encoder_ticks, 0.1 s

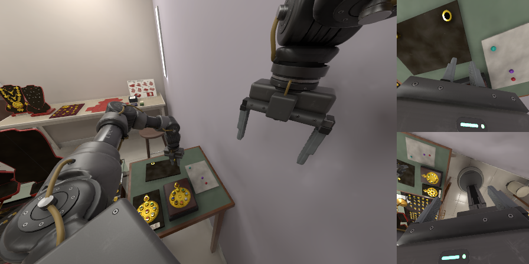R joints 158 -10 -117 90 -39 66 -154, 379 75 539, 0 0 -100, 0 -100 0, 110. L joints 91 60 -121 82 -60 5 -41, 486 533 76, 0 -1 -100, 43 -90 1, 29. Torso joints 881. Base. Camera 119 56 716, 65 52 -56, 62 -78 0
3849,1930,715,3069,1604,2801,293,110,3086,2726,668,2985,1364,2105,1586,29,881,0,0,2048

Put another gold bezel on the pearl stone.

3848,1930,715,3069,1604,2802,293,110,3051,2682,654,2810,1391,2182,1487,29,881,0,0,2048
